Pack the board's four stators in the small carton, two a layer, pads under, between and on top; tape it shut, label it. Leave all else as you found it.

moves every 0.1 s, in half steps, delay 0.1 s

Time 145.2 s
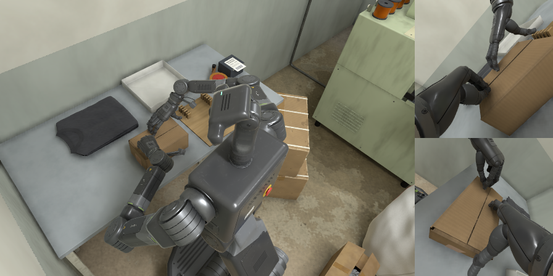C552 R464791492498600499425497434096t515463606i524629608m503631607r487631605l470624584e555727496 L445786456468588535537546419000t515453622i524449626m506450625r490457556l478458551e439763346

R500506498i500498502 Lt501504500m499500499r500501500l500500501
R500484498i499498501m501498502 L502486498t500510502i501497501m499495501r500501502
R500454498 L502462498t500523503i502484502m500481502r501503504l501501503e486486510
R500418498i499498501 L502432498t501533502i501476501m500469502r500502508l502503505e480476516
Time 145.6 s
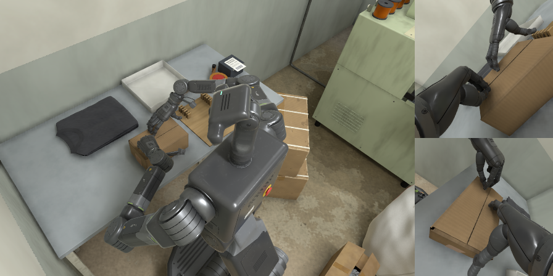C552 R464789492498600499425498434096t515463606i523629608m504630608r487631605l470624584e555725497 L445785457468588535538545419000t515455622i525446626m506446626r490458557l478458552e438762347

R500398498 L502418496t500531501i500475499m500478500r500501505l501502506e478474520
R500402498i499500500m500501499 L502420496t500523499i499484498m500486498e482476520
R500424498i499502499 L502438496t499508500i498492499r500500502l500500503e486482518
R500454498i499502498 L500462496t500501500r500500502e492488512
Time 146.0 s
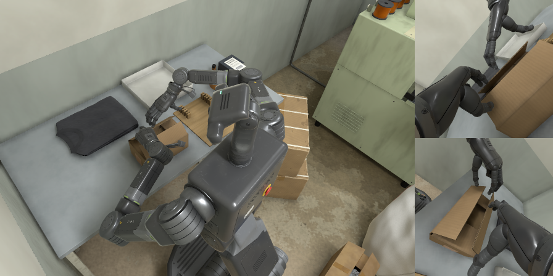C552 R464771492499600500425499434096t515463606i522628608m504630609r487631605l470624584e556718499 L445770457469588535538545419056t516491623i525420626m506419626r490460563l479461558e435758351

R500480498 Lt500497501i499499500r500500502e496494504
Lt500497501m501501500r500500502l500500501
Ri500501500 Lr500500501
Lm500501500
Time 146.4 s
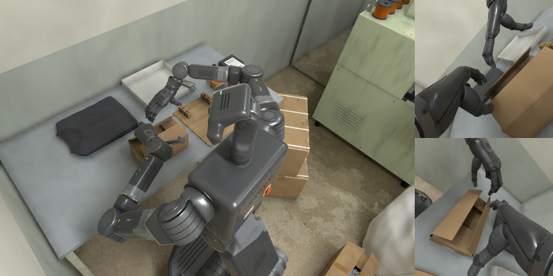C552 R464767492500600500425500434096t515463606i521629607m504631608r487631605l470624584e556717499 L445767457469588535538545419056t515489624i524418626m506418625r490460566l479461560e434757352

R500498496i500500501
Rt500504504i501495506m500497503r500495503l500500499
Rt503511510i502489510m501491508r500463511l501486513
Rt503517513i502483512m502483513r501423494l505447519
